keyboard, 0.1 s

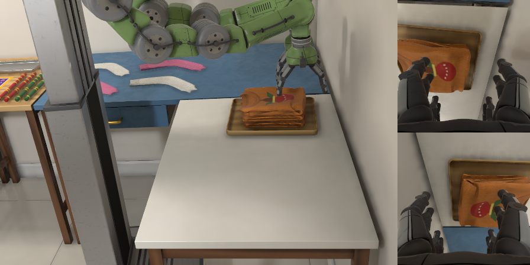R 276 647 1436, 2 100 5, -99 2 10, 126, tips 18 -72 147, 18 72 147, -18 72 147, -18 -73 147. L 289 645 1548, 2 100 -5, 99 -2 -10, 126, tips 19 71 147, 18 -72 146, -18 -72 146, -18 72 146. Base. Camera 1562, -4 48 88, 100 9 0

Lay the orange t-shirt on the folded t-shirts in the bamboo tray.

R> a3 r7 s1 l1 x1 thumb 0 -4 -1 L> a3 r7 thumb 0 4 -2
